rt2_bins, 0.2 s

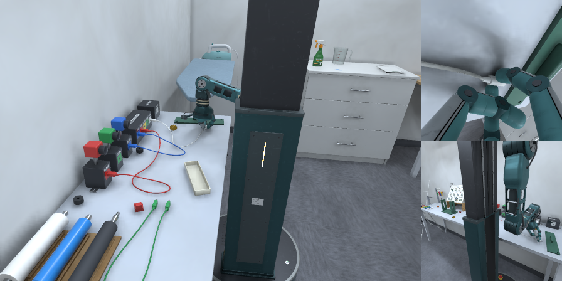R 195 256 13, 50 -6 -86, 86 -10 50, 23, tips 0 30 106, 13 7 153, -13 7 153. Base. Camera -1115 120 596, 89 7 -45, 10 -99 4

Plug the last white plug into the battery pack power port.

0 128 128 128 128 128 128 243 128 128 128 127 127 127 129 127 127 128 128 128
